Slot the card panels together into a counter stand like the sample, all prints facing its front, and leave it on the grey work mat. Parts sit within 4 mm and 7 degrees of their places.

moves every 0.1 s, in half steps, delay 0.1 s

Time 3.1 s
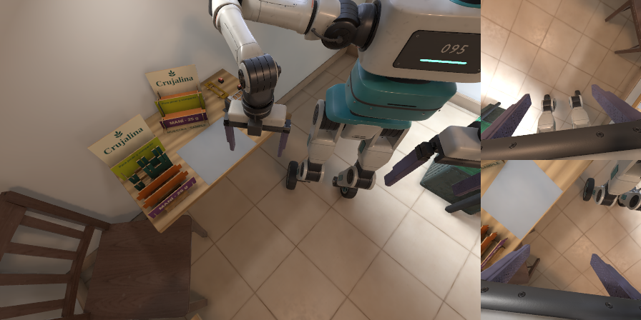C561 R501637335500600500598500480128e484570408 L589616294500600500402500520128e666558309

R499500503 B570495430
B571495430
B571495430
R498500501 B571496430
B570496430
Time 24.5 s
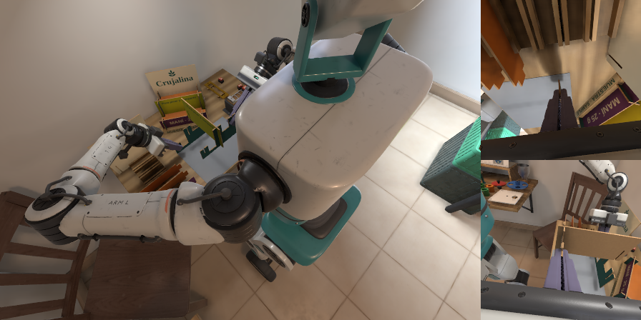C561 R483640364442557442430500571002e585642415 L429682370536587535430501571002e414594278

L510502513
hold
hold
hold
hold
R500518500 L500514500
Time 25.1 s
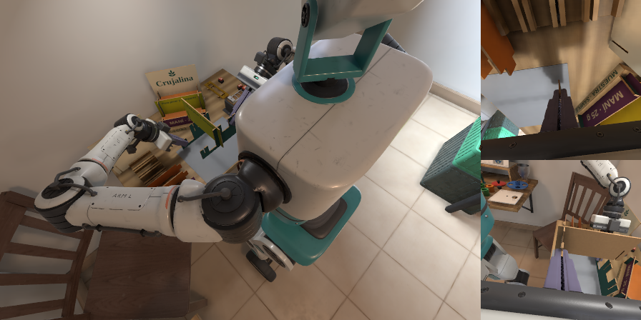C561 R483640364442557442430500571002e585642415 L433683375536587535429500571002e415595282

R498536501 L500526500
R498552501 L502520499501500502500
R500560500
R500562500e525516474
R500562500e522516474
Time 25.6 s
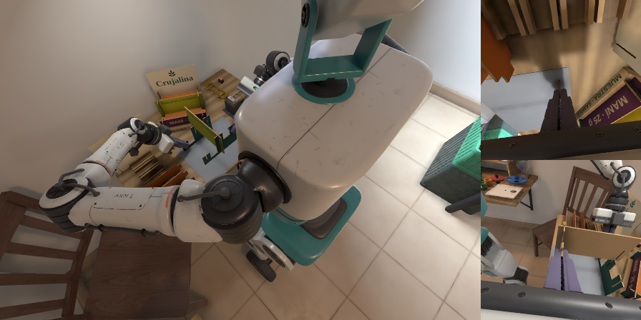C561 R483653364442557442429500571002e590644411 L433686374535587536429499571002e415597282

R500564500 L498500501
R500562500
R500560500
R500556500
R500544500
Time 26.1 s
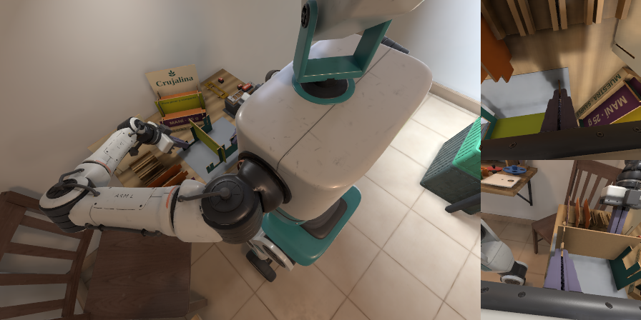C561 R483670364442557442429500571002e595648405 L433686375535587535429499571002e415597282

R500530500
R503516501
hold
R500500500
hold
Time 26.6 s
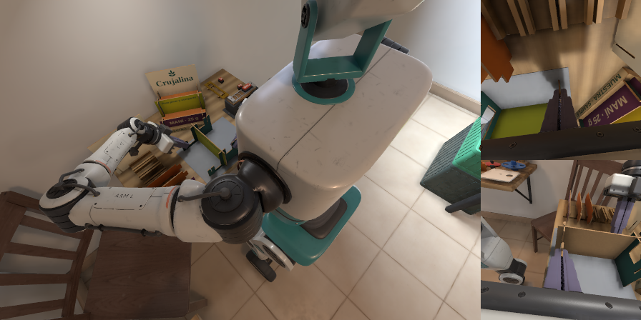C561 R483675364441557442430500571002e597648403 L433686374535587535429499571002e415597282

R500500500502500499520 L500500500500500500520
hold
R500500500500500500500
hold
hold
